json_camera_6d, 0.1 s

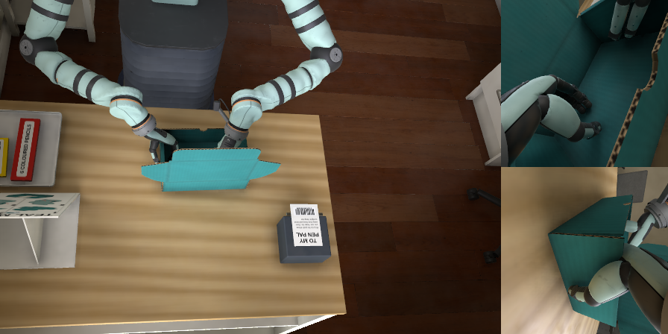R -236 -10 1298, -10 89 45, 97 -2 26, 11, tips 15 25 104, 18 48 104, 3 50 103. L -92 -8 1337, -21 43 88, 35 -80 48, 24, tips 13 -21 104, 18 -58 105, 3 -58 105. Base. Camera 1221, 19 -41 -89
{"right": {"position": [-0.236, -0.010, 1.298], "rotation": [-0.234, -0.462, 0.855, 0.967, -0.018, 0.255], "gripper": 0.011, "thumb": [0.015, 0.025, 0.104], "index": [0.018, 0.048, 0.104], "middle": [0.003, 0.050, 0.103]}, "left": {"position": [-0.092, -0.008, 1.337], "rotation": [-0.914, -0.406, -0.020, 0.347, -0.805, 0.481], "gripper": 0.024, "thumb": [0.013, -0.021, 0.104], "index": [0.018, -0.058, 0.105], "middle": [0.003, -0.058, 0.105]}, "base": [0.000, 0.000, 0.000]}

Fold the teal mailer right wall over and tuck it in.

{"right": {"position": [-0.238, -0.007, 1.299], "rotation": [-0.243, -0.432, 0.869, 0.967, -0.038, 0.252], "gripper": 0.023, "thumb": [0.015, 0.019, 0.104], "index": [0.018, 0.059, 0.105], "middle": [0.003, 0.060, 0.105]}, "left": {"position": [-0.092, -0.004, 1.345], "rotation": [-0.913, -0.407, -0.015, 0.350, -0.804, 0.481], "gripper": 0.034, "thumb": [0.009, -0.012, 0.105], "index": [0.018, -0.058, 0.105], "middle": [0.003, -0.058, 0.105]}, "base": [0.000, 0.000, 0.000]}
